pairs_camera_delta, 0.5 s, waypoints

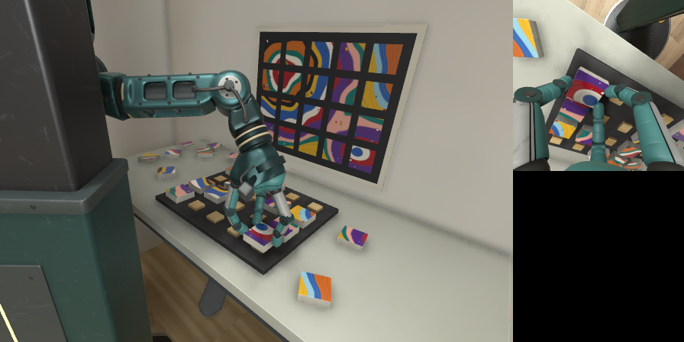R -3 103 513, -6 91 41, -74 -32 59, 45, tips 0 -53 153, 17 10 153, -17 10 152. Base. Camera 1194, 6 -91 -41

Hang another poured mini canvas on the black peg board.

position x=+0 y=+15 z=+7 rotation rx=+0.0 ry=+0.0 rz=-0.1 grip=-15 thumb thumb_x=+0 thumb_y=+8 thumb_z=+0 index index_x=-4 index_y=-3 index_z=-1 middle middle_x=+4 middle_y=-3 middle_z=-2 | base forward=+0 left=+0 turn_left=+0.0
